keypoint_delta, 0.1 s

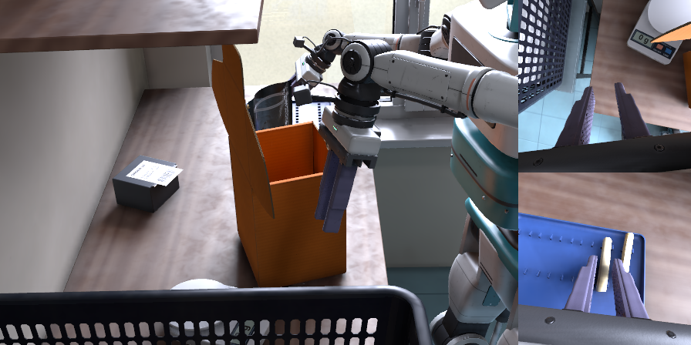R -23 1014 1943, -71 71 0, 0 0 100, 23. L 63 713 973, -25 96 -15, -25 9 96, 30. Base. Camera 1045, -3 54 84, 100 6 0

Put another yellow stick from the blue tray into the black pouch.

R500506500500500512500500490 L500500500
